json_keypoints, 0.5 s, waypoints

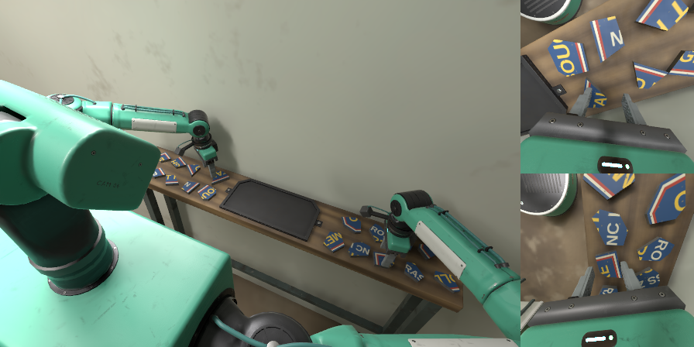R 549 -411 43, -1 0 -100, 98 18 -1, 50. L 639 245 43, 7 -4 -100, 54 84 0, 57. Base. Camera -25 -283 780, 67 32 -68, 43 -90 0
{"right": {"points": [549.3, -411.3, 162.7, 514.1, -417.8, 42.9, 583.2, -404.8, 42.5]}, "left": {"points": [631.1, 249.2, 162.4, 660.0, 277.2, 42.9, 618.2, 212.0, 42.6]}, "base": [0.0, 0.0, 0.000]}

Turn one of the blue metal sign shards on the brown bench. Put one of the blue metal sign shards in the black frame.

{"right": {"points": [550.0, -409.3, 141.3, 515.8, -415.3, 21.1, 584.7, -401.2, 21.4]}, "left": {"points": [636.1, 221.5, 152.3, 665.2, 249.1, 32.7, 622.3, 184.6, 32.5]}}
